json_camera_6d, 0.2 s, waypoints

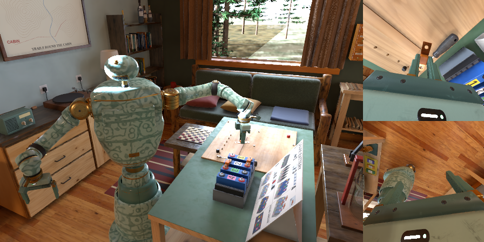R -626 347 1091, -1 87 49, -96 12 -23, 110. L 346 111 1379, 2 91 41, 2 41 -91, 19. Base. Camera 802, -2 -91 -41
{"right": {"position": [-0.626, 0.347, 1.091], "rotation": [0.263, 0.474, -0.840, -0.965, 0.122, -0.233], "gripper": 0.110}, "left": {"position": [0.346, 0.111, 1.379], "rotation": [1.000, -0.029, 0.012, 0.023, 0.413, -0.910], "gripper": 0.019}, "base": [0.000, 0.000, 0.000]}

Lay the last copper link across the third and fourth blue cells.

{"right": {"position": [-0.626, 0.347, 1.091], "rotation": [0.263, 0.474, -0.840, -0.965, 0.123, -0.232], "gripper": 0.110}, "left": {"position": [0.333, 0.113, 1.315], "rotation": [0.972, -0.116, 0.204, 0.234, 0.398, -0.887], "gripper": 0.000}, "base": [0.000, 0.000, 0.000]}
